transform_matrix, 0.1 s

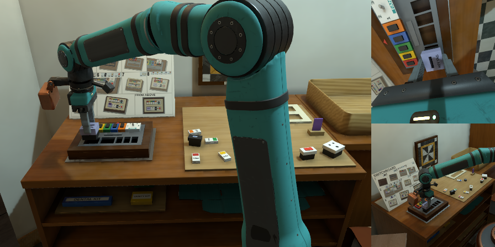R 436 553 876, 1 0 -100, -99 -14 -1, 44. Camera -379 145 1318, 88 11 -46, 12 -99 -1
matrix: 0.143 -0.990 0.005 0.436 -0.990 -0.143 0.000 0.553 0.000 -0.005 -1.000 0.876; gripper: 0.044

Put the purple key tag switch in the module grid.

matrix: 0.143 -0.990 0.005 0.436 -0.990 -0.143 0.000 0.552 0.001 -0.005 -1.000 0.867; gripper: 0.034
